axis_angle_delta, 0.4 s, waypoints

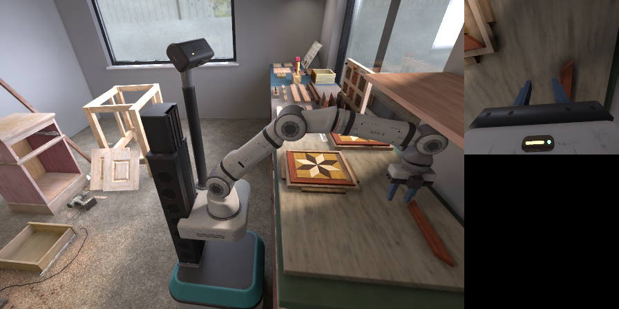R 691 -109 77, -1 1 -100, 100 -6 -1, 41. Base. Camera 247 -730 630, -15 83 -54, 99 14 -5

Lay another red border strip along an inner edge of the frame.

position: 5.6 -4.2 -0.4; rotation: -0.19 -0.27 -0.94 1.0
